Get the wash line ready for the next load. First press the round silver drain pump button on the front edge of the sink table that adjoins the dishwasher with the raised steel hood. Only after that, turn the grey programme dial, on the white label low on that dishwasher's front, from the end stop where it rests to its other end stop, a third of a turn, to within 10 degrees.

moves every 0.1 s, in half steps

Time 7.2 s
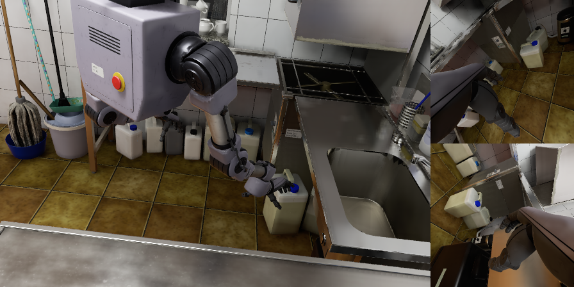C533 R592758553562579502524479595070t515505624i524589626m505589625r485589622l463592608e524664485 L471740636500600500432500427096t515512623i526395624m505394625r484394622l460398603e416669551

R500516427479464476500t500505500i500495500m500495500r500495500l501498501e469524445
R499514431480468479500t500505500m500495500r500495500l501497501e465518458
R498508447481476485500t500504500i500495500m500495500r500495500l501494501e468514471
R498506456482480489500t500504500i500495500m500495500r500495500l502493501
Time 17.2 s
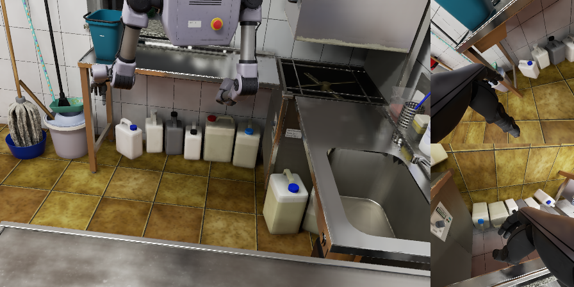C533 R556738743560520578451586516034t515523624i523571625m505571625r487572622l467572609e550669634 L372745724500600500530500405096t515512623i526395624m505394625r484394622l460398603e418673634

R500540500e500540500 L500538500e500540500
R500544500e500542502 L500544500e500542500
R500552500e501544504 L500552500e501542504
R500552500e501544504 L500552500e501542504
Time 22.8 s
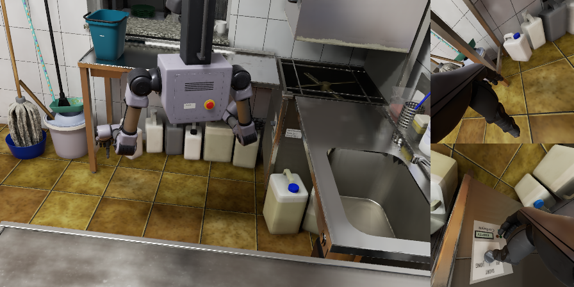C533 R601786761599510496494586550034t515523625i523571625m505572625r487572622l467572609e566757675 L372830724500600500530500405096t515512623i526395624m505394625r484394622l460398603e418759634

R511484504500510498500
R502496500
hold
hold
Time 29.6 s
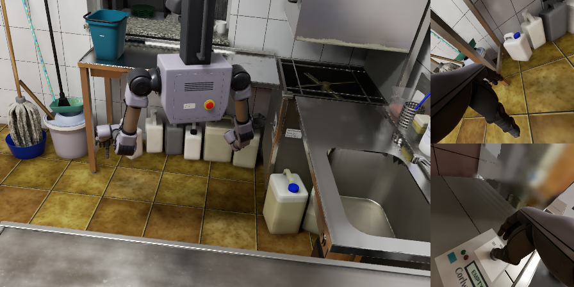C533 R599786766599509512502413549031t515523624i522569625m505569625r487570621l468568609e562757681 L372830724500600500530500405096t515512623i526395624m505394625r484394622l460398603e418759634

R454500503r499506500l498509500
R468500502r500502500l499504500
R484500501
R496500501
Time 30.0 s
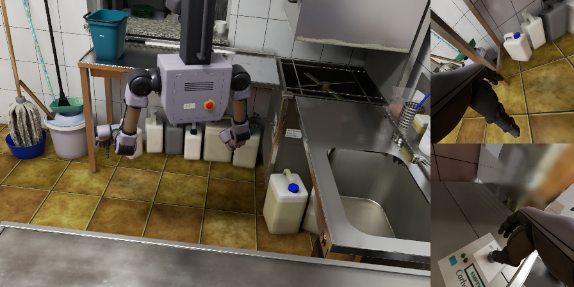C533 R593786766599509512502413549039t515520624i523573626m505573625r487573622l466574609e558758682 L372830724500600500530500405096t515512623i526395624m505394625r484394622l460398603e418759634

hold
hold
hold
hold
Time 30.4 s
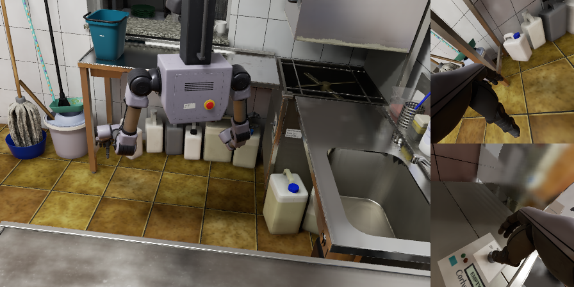C533 R593786766599509512502413549039t515520624i523573626m505573625r487573622l466574609e558758682 L372830724500600500530500405096t515512623i526395624m505394625r484394622l460398603e418759634

hold
hold
hold
hold
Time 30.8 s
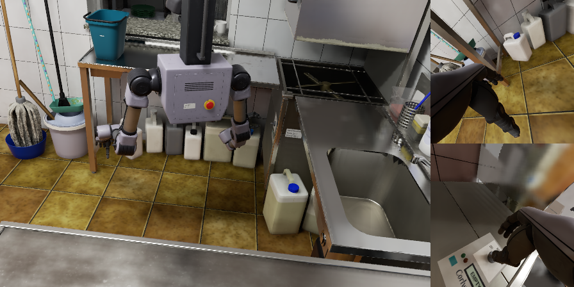C533 R593786766599509512502413549039t515520624i523573626m505574625r487573622l466574609e558758682 L372830724500600500530500405096t515512623i526395624m505394625r484394622l460398603e418759634

hold
hold
hold
hold
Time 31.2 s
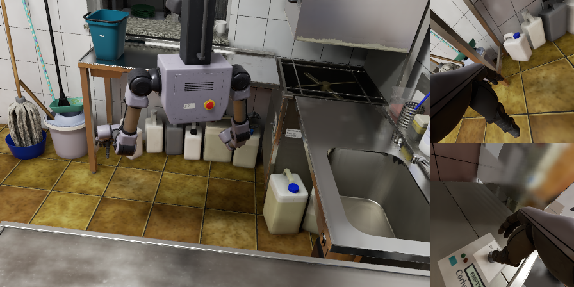C533 R593786766599509512502413549039t515520624i523573626m505573625r487573622l466574609e558758682 L372830724500600500530500405096t515512623i526395624m505394625r484394622l460398603e418759634

hold
hold
hold
hold
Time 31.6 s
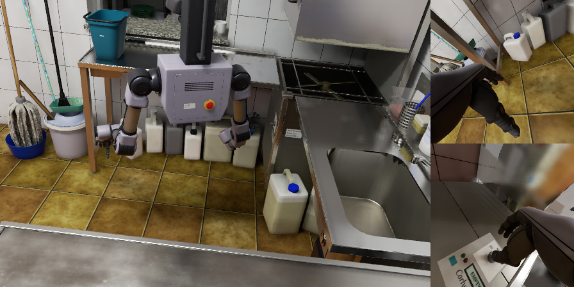C533 R593786766599509512502413549039t515520624i523573626m505574625r487573622l466574609e558758682 L372830724500600500530500405096t515512623i526395624m505394625r484394622l460398603e418759634

done
